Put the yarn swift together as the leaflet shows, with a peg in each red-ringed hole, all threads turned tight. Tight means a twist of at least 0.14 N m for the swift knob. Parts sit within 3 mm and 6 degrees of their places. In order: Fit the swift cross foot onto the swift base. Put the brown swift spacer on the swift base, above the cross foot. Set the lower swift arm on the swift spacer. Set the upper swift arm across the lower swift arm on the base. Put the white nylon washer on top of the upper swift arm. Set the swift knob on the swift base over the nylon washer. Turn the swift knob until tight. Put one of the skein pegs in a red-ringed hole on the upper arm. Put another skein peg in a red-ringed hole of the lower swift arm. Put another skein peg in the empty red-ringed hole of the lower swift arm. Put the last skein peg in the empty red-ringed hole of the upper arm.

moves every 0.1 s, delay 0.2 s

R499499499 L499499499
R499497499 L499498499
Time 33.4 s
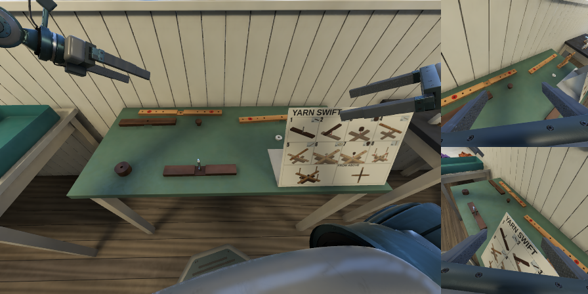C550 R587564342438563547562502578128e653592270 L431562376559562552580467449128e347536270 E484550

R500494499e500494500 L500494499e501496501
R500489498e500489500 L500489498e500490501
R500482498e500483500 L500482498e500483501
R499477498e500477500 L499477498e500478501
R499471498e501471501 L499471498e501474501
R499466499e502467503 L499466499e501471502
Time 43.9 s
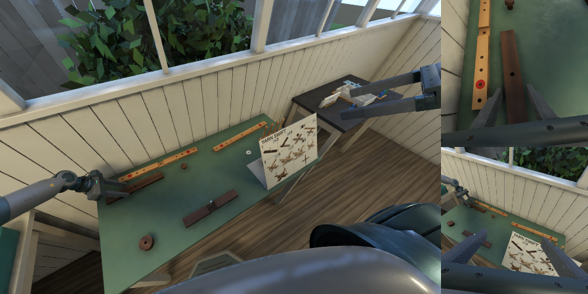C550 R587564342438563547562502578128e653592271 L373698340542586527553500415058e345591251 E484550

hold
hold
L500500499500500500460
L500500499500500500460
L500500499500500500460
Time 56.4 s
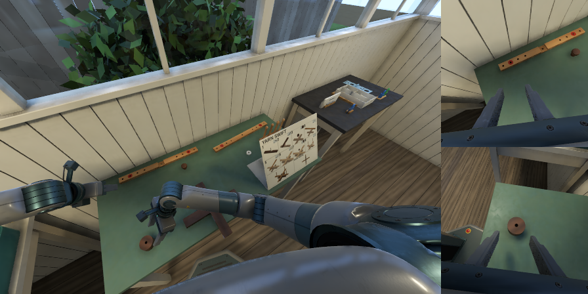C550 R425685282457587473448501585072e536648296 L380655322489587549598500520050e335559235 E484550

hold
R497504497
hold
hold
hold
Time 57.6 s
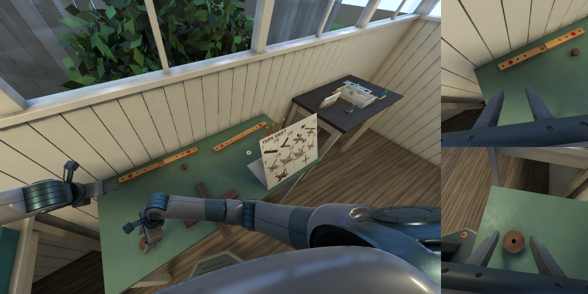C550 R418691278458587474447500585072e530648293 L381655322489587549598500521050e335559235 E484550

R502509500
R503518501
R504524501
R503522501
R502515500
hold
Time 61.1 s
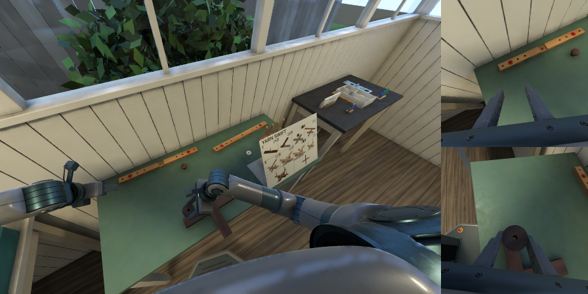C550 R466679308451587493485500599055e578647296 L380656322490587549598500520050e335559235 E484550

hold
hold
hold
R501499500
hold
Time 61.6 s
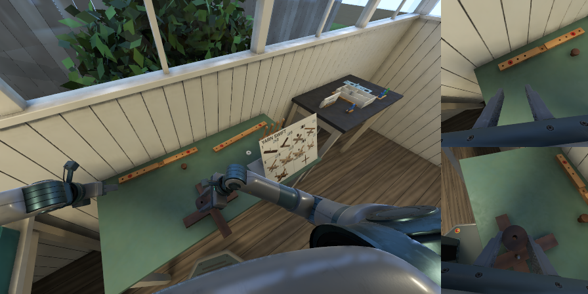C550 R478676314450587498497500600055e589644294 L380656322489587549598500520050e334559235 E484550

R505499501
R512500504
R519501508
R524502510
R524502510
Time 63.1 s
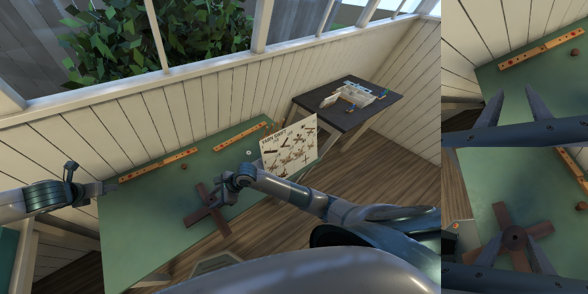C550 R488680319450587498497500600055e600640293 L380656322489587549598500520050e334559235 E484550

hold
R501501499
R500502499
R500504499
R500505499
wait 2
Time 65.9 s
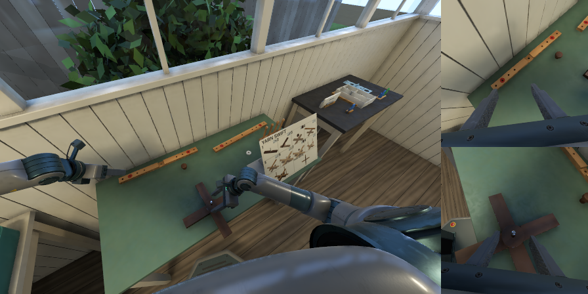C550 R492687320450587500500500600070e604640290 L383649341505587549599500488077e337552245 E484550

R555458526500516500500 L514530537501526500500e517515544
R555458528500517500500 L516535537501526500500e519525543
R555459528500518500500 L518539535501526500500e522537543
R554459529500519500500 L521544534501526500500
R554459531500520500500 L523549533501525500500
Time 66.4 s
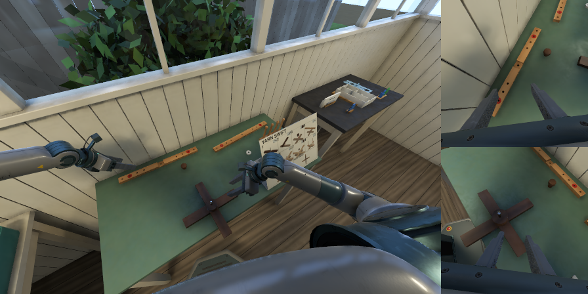C550 R512669330451587510520500598050e622627290 L388659357523587544589500454077e342555261 E484550

R553459532500522500500 L525554531501525500500
R553459534500523500500e530463496 L526557529501525500500
R551460534500524500500e526465496 L525558524501524500500
R549460534501524500500 L522554518501521500500
R547461533501525500500 L516538510501514500500
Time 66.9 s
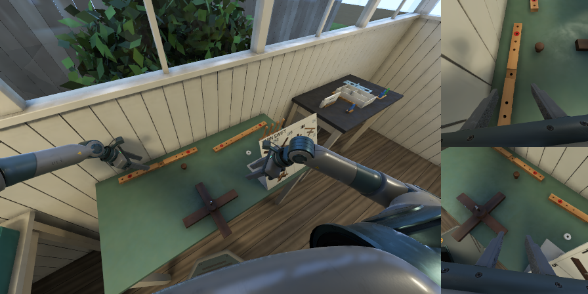C550 R534652343456587524548500588050e638610287 L396680371537587533567500425077e354577277 E484550

R544462533501525500500 L508521503
R542464532500525500500
R541465532500525499500 L500501498
R540465533500525499500
R539466533500525499500
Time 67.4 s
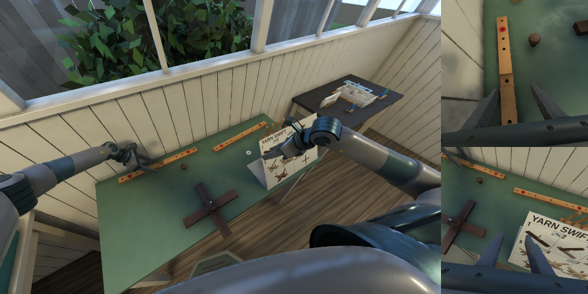C550 R553637357467587537575500566050e646597286 L402695375544586526551500414077e366592285 E484550

R541466534501525500500
R542465534501525500500
R544466532501523500500
R542467529501520499500
R530477520500514499500
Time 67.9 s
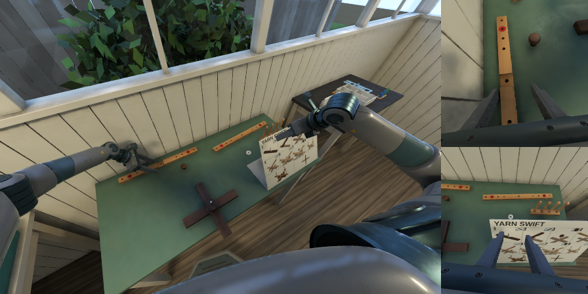C550 R570623371482587546593500536050e647590290 L402695376543586526551500414077e367592285 E484550

R516487510
hold
hold
hold
hold
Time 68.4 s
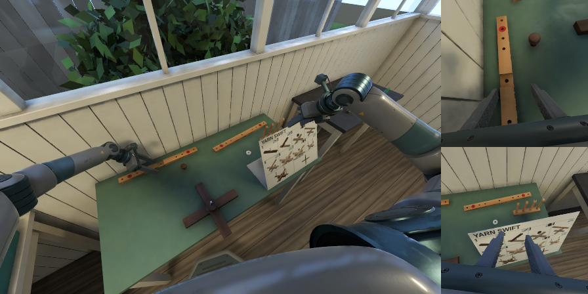C550 R581615379491587549598500518050e647586293 L402695375543586526551500414077e366592285 E484550

hold
hold
R499499497 L499499499
R498499497
hold
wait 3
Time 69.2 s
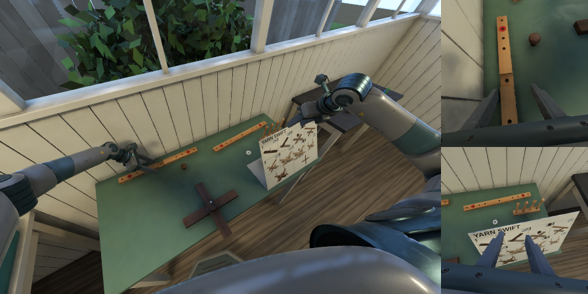C550 R581615379491587549598500518050e647586293 L402695376543586526551500414077e366592285 E484550

L496504503500501500484
L493510507500502501500
L494515506
R500499499 L497516503
L499512499500501500500
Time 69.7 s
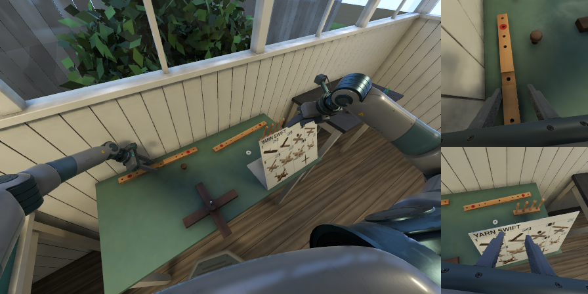C550 R581615379491587549598500518050e647586293 L401697377543587525550500413061e368593286 E484550

hold
hold
hold
hold
L500499499500500500460
L500499499500500500460
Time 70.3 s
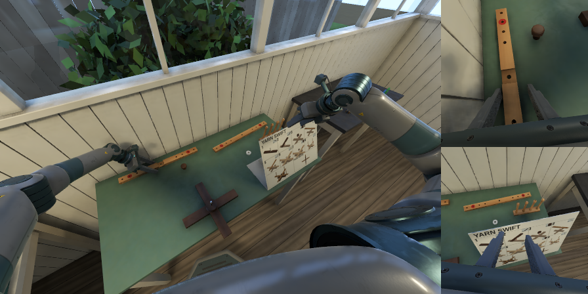C550 R581615379491587549598500518050e647586293 L400700378543587525549500413061e372597288 E484550

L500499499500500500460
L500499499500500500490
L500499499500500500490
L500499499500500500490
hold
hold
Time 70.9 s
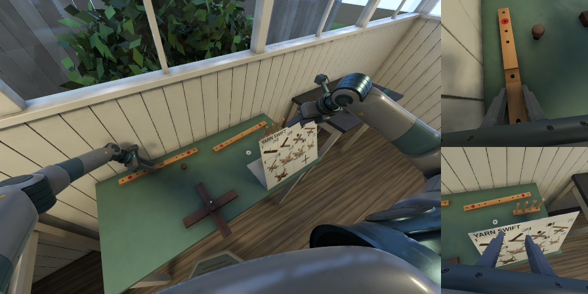C550 R581615379491587549598500518050e647586293 L400700378544587524549500413035e373597288 E484550

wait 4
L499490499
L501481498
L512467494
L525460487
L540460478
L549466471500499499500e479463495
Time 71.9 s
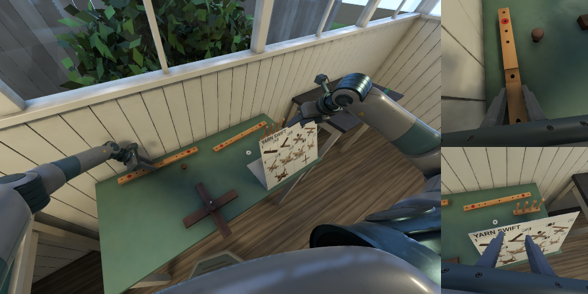C550 R581615379491587549598500518050e647586293 L401696377543587525549500413036e369594287 E484550

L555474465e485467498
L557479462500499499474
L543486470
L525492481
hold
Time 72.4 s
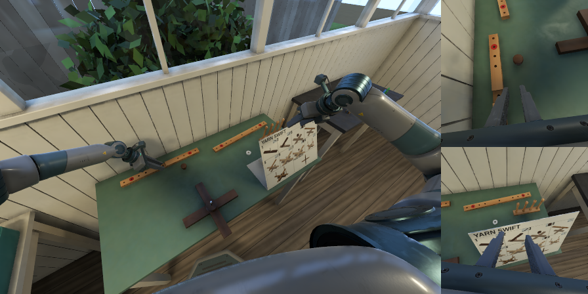C550 R581615379491587549598500518050e647586293 L422683366543587526551501414005e360576285 E484550

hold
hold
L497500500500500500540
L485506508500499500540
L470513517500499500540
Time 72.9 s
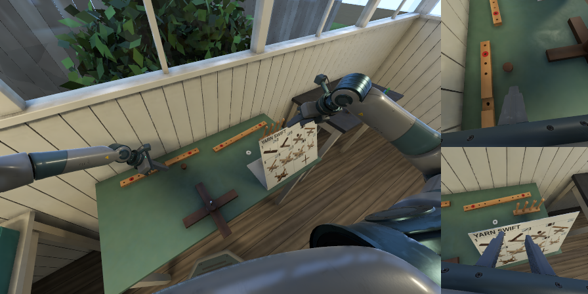C550 R581615379491587549598500518050e647586293 L426682363543586526551500414000e360575285 E484550

L455520524500499500519
L448522528500499500500
L450526526
L458528522
L473522513
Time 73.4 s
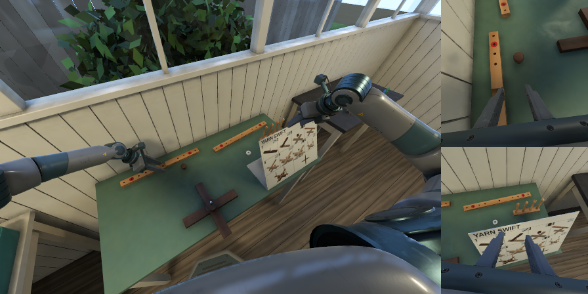C550 R581615379491587549598500518050e647586293 L414687370543587526551500414050e361583284 E484550

L486512506
L495503502
hold
hold
hold
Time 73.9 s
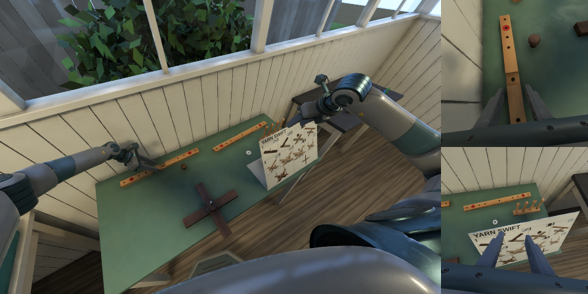C550 R581615379491587549598500518050e647586293 L403695376543587526552500414050e367592285 E484550

L500506499
L500512499500499500500
L500516499
L499515499
hold
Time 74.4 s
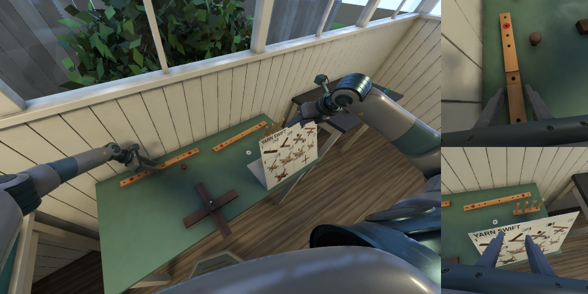C550 R581615379491587549598500518050e647586293 L403697376542587526552500415050e368593286 E484550

L499505498500500500500
hold
hold
hold
L500499499500500500460
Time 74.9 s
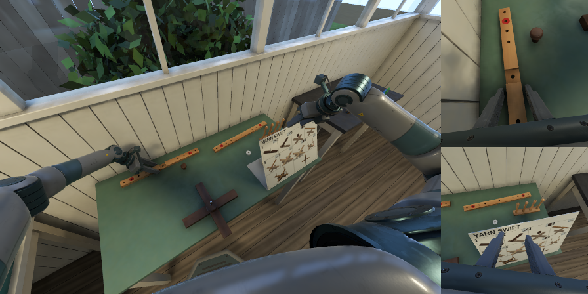C550 R581615379491587549598500518050e647586293 L403701376542587526552500415050e370596286 E484550

L500499499500500500460
L500498499500500500460
L500498499500500500490
L500498499500500500490
L499498499500500500490
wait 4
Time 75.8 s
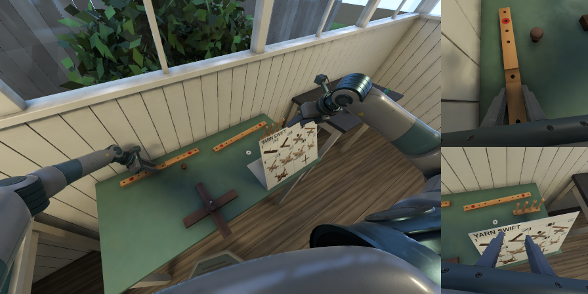C550 R581615379491587549598500518050e647586293 L403701376542587526552500415035e370596286 E484550

hold
L500490499
L501480498
L507465493
L516454485
L529455475e473459490
L540461466e477460492
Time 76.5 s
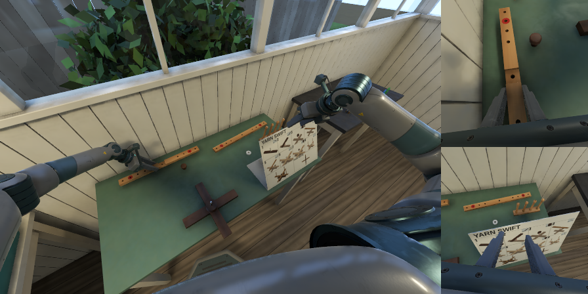C550 R581615379491587549598500518050e647586293 L404694375542587526553500415035e367592285 E484550

L548472460e484466495
L552480457e490471499
L554486456e496474504
L555490455e501479508
L556492455
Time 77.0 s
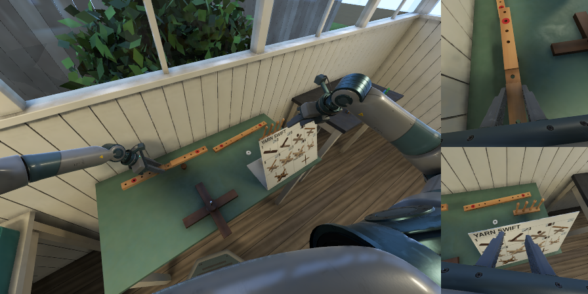C550 R581615379491587549598500518050e647586293 L421681362542587527553501415035e358576283 E484550

L556493454
L556494454
L556495455
L556495456
L556495457
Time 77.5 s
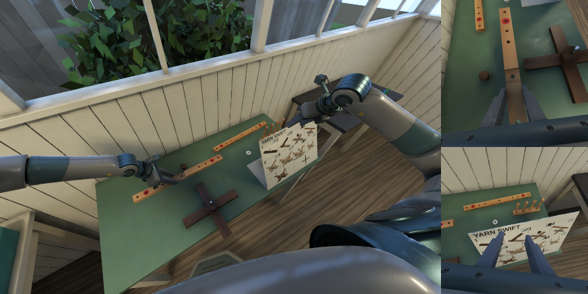C550 R581615379491587549598500518050e647586293 L443679344542587526553500415035e358571285 E484550

L556494457e514533503
L555494458e518532506
L551494462e522530509
L544496468e521527509
L530497478
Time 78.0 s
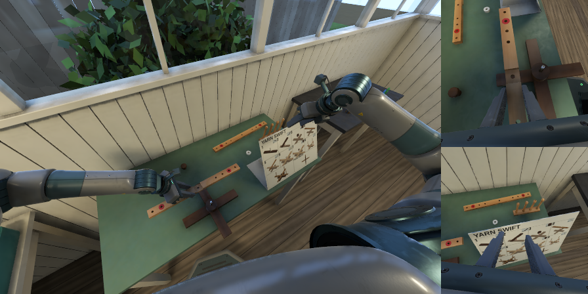C550 R581615379491587549598500518050e647586293 L468677326542587526553500415035e364587286 E484550

hold
L505498495501501499500
hold
hold
hold
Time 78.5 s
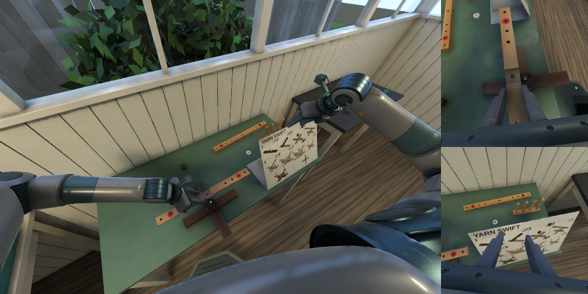C550 R581615379491587549598500518050e647586294 L476676320542587526552500415035e368592287 E484550

L504500491
L509501483500499500500
L511502478
L510502479
L507504485
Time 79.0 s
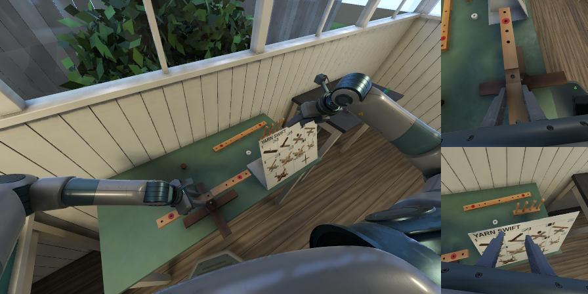C550 R581615379491587549598500518050e647586293 L478677317542587526553500415035e369595286 E484550

L503506492e503505499
L501509497
L500511498
L500509498
hold
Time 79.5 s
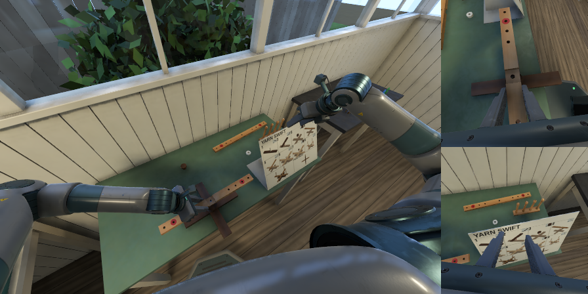C550 R581615379491587549598500518050e647586294 L480680313542587526553500415035e370599285 E484550

L499500499
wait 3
L500499499
L500500499501500499500
L500502499
L499504499
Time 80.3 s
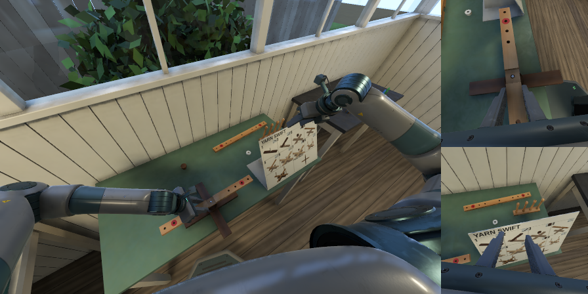C550 R581615379491587549598500518050e647586294 L480682313542587526553500415035e371600285 E484550

L499504499
hold
hold
hold
hold
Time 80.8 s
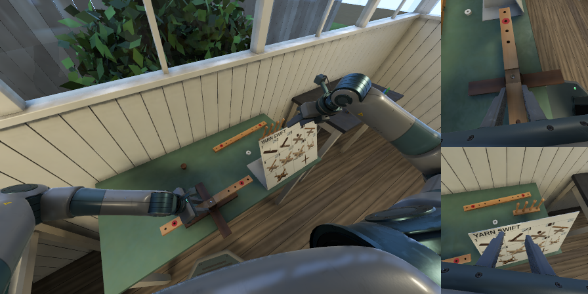C550 R581615379491587549598500518050e647586294 L480684313543586527553500415035e370601284 E484550

L500504499
L500510499
L500515498
L499515498
L499510498e503503500
Le502500502
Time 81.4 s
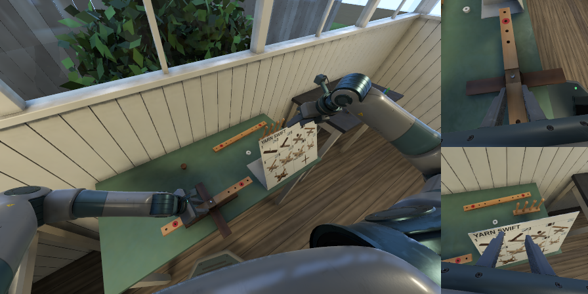C550 R581615379491587549598500518050e647586294 L480687313543587526553500415035e371603283 E484550

hold
hold
hold
L499501499499500500515
hold
L500500499500500500500
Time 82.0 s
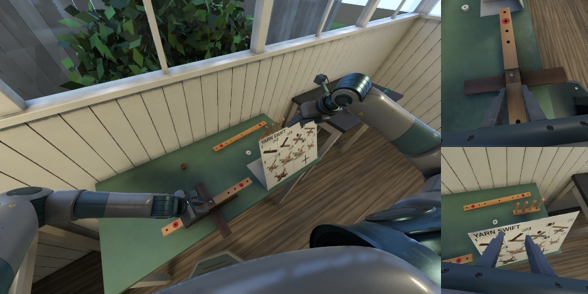C550 R581615379491587549598500518050e647586294 L480689313543586527553500415036e371604283 E484550

hold
L500497499
L500488499
L497479501
L487473512500499500500
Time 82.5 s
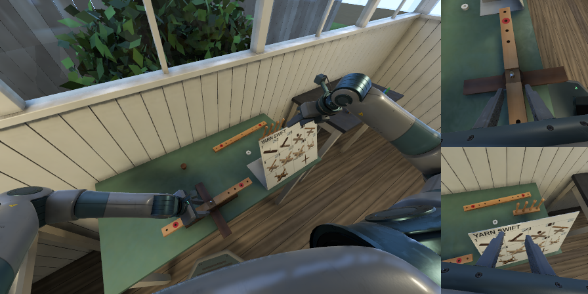C550 R581615379491587549598500518050e647586294 L480689313543586526553500415050e371603283 E484550

L474473526e483463507
L462479539e479455506
L453487546500499500500e479454504
L450494548e482458502
L448498548500499500500e486461503
